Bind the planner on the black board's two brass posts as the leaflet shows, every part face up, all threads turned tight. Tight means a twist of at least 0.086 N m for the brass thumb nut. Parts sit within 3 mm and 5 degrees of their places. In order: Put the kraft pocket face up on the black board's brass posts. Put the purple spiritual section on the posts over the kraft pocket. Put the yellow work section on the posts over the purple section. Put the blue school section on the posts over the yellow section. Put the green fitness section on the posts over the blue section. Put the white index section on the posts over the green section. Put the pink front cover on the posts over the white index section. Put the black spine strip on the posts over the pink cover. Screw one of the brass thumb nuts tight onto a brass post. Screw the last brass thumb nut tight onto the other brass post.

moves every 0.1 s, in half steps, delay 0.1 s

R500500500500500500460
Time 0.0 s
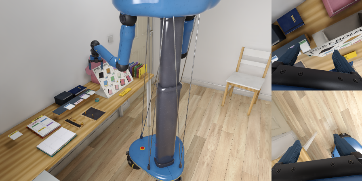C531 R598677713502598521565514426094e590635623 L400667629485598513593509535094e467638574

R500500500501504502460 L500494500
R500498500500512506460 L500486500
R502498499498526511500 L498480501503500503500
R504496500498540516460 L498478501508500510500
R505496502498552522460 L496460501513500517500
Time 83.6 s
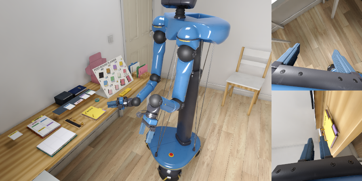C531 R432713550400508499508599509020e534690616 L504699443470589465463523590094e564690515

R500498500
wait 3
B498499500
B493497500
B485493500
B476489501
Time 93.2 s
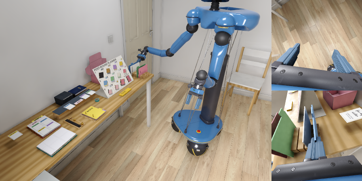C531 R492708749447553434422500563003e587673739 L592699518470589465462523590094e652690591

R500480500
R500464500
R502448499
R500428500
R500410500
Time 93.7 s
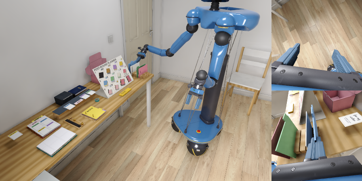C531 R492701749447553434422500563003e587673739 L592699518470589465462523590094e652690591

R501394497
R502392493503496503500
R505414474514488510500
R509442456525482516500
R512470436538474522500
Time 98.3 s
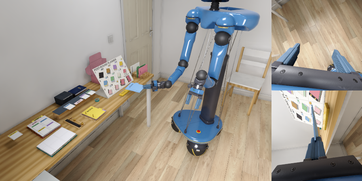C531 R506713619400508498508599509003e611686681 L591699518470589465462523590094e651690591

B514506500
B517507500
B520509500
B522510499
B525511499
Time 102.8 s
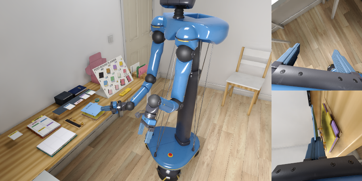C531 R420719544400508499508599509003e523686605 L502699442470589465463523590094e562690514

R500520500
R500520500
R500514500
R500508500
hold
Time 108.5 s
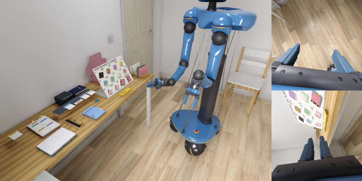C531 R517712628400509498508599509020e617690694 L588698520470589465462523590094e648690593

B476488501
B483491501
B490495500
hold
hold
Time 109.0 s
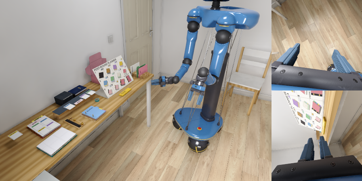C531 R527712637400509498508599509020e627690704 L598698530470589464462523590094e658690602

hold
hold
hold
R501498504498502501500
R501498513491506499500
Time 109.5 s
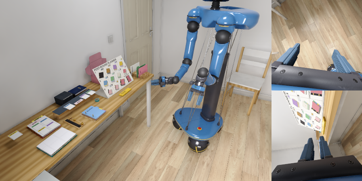C531 R527712636400509498509599509020e627690704 L598699529470589465462523590094e658690602

R500496523481512496500
R501494542467524493500
R502494557456534491500
R504494567449538490500
R506492571445540491500
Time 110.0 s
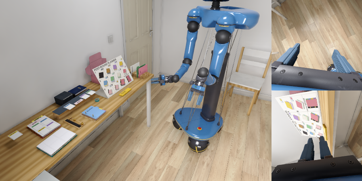C531 R527711645402515513512598483020e628690704 L598699529470589465462523590094e658690602

R506494571443542492500
R505496569443542490500
R507494568444542489500
R507494568444542489500
R508496565444542489500
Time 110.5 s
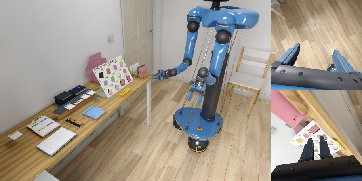C531 R529709665414537536503573432020e628690707 L598699529470589465462523590094e658690602

R507496564445542491500
R507494564445540491500
R507494564445540491500
R508494561445542491500
R508494559445542491500
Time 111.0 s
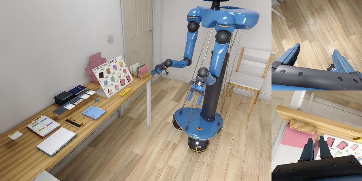C531 R531708683434566537475528407020e628691711 L598699529470589465462523590094e658690602

R505494558443542490500
R505494558443542490500
R506492555445540491500
R506490555445540491500
R504490556445542491500
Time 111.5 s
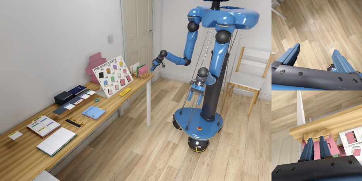C531 R532706699453587517440483422020e627691714 L598699529470589465462523590094e658690602

R502490555445542491500
R501490553443540492500
R500488556443540492500
R500486556444540489500
R498486556444540489500
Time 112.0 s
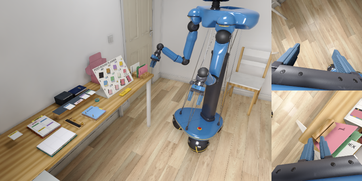C531 R533703715461591484415458469020e624691719 L598699529470589465462523590094e658690602

R494486558444540489500
R492484559443540490500
R489484560442538488500
R486482563444538487500
R486482563444538487500
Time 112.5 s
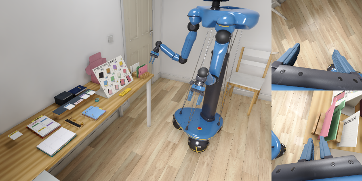C531 R531699731459577452409467526020e619689727 L598699529470589465462523590094e658690602

R484484560446536488500
R479492545453530490500
R478500526465522492500
R481506505481514495500
R485510493493506498500
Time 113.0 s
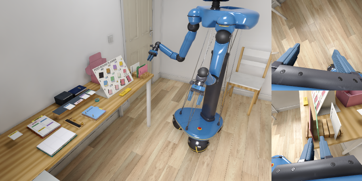C531 R526696745448555434421497561020e616687735 L598699529470589465462523590094e658690602

R491508493498502501500
R499502496
hold
hold
hold
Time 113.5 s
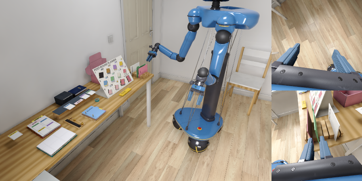C531 R524698744447553434422500563020e616687734 L598699529470589465462523590094e658690602

hold
hold
R497500499
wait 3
R495504491
R488512481
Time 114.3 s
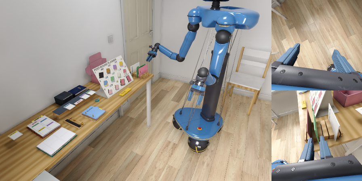C531 R524698744447553434422500563020e616687734 L598699529470589465462523590094e658690602

R480524469
R472532461
R472532459
R473530463
R479522474
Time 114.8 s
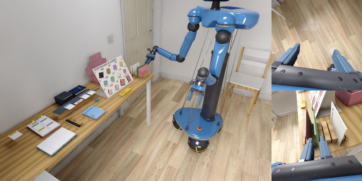C531 R518705735447553434422500563020e615688731 L598699529470589465462523590094e658690602

R487512483
R495504493
hold
R500500500
R500500500500500500480
hold
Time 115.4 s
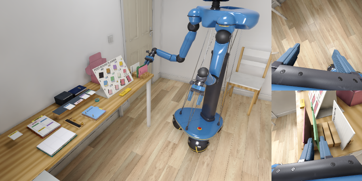C531 R515708731447553434422500563020e615688730 L598699529470589465462523590094e658690602

hold
hold
hold
R500498500
hold
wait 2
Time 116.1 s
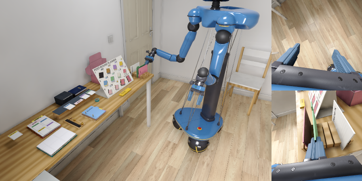C531 R514708731447553434422500563003e615688730 L598699529470589465462523590094e658690602

R500490500
R500480500
R500464500
R500446500
R500426500
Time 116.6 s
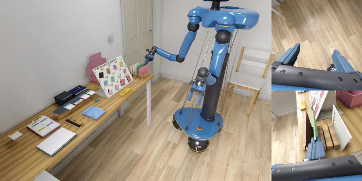C531 R514702731447553434422500563003e614688731 L598699529470589465462523590094e658690602

R499410498501498502500
R498410490510494505500
R496424478523490509500
R490450463537484518500
R486474452550480524500
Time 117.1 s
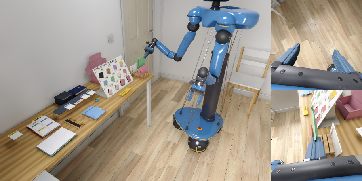C531 R514680728447559439419488558003e608685733 L598699529470589465462523590094e658690602

R483486444559476527500
R483492444562474528500
R483494444561474526500
R487496445561472524500
R492500445560470522500
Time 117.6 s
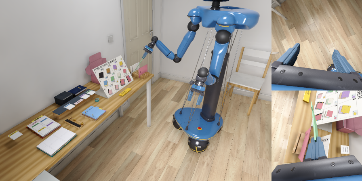C531 R509678712442574464419445517003e604685724 L598699529470589465462523590094e658690602

R494506445561470519500
R496508444562470517500
R498506445562470517500
R498508445562468517500
R501510446563468514500
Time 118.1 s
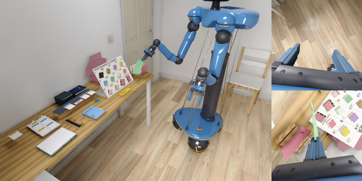C531 R507679697435576492433439458003e605686713 L598699529470589465462523590094e658690602

R503514447563468512500
R503516447562468511500
R503518447564468510500
R505520447564468510500
R507522446564468510500
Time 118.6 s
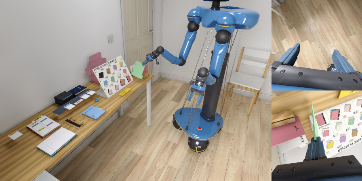C531 R508684682426566515459475412003e611687705 L598699529470589465462523590094e658690602

R506522444564468510500
R505524445563468508500
R505528445563468508500
R505532445563468508500
R506532444563470508500
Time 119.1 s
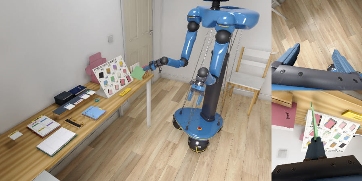C531 R510691666415545526488532406003e617688701 L598699529470589465462523590094e658690602

R506532442565470507500
R505532440565468507500
R505534440563468508500
R505538440563468508500
R504540438565468507500
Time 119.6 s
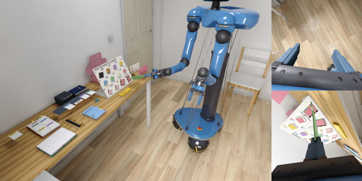C531 R511701649405523520507581442003e619688698 L598699529470589465462523590094e658690602

R506540438565470507500
R506538442560472507500
R505536445556472506500
R504528460543478505500
R503518473527486503500
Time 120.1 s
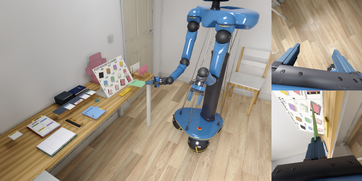C531 R512712633400509502509600499003e618686694 L598699529470589465462523590094e658690602

R501508487513494501500
hold
hold
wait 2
B501501500
B503502500
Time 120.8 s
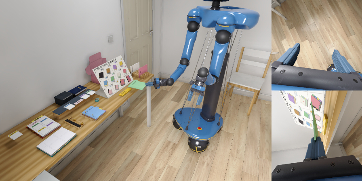C531 R512713631400509499508599509003e617686693 L598699529470589465462523590094e658690602

B506503500
B510504500
B513506500
B516507500
B518509500
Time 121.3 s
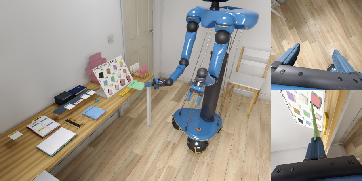C531 R509713628400509499508599508003e614686690 L595699526470589465462523590094e654690599

B521510500
B523511500
B526512500
R500500500 B529514500
B531515500
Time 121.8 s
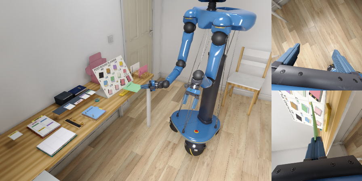C531 R499713619400509499508599508003e604686681 L585699517470589465462523590094e645690590

B532516500
B534516500
B536517500
B537518500
B538519500
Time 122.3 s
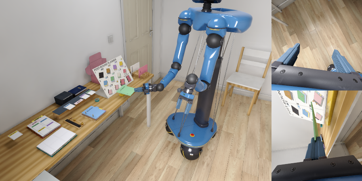C531 R484713605400509499508599508003e589686667 L570699503470589465462523590094e629690576

B539519500
B540519500
B541519500
B541519500
B540519500
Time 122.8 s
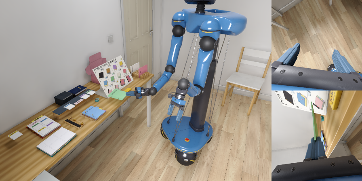C531 R466713588400509499508599508003e571686650 L552699486470589465462523590094e611690559

B540520500
B540520500
B539519500
B538518501
B536517500
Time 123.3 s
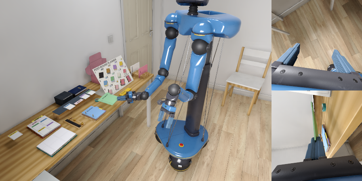C531 R448713571400509499508599509003e553686633 L533699469470589465462523590094e593690543

B535516500
B533516500
B531515500
B529514500
B527513500
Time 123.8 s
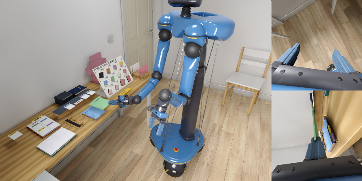C531 R432713557400509499509599508003e537686619 L518699455470589465462523590094e578690528

B525512500
B522511500
B519509500
B517508500
B514506500
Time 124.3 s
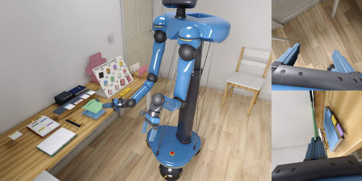C531 R422713546400509499509599509003e527686609 L507699445470589465462523590094e567690518

B510505500
B507504500
B504502500
hold
hold
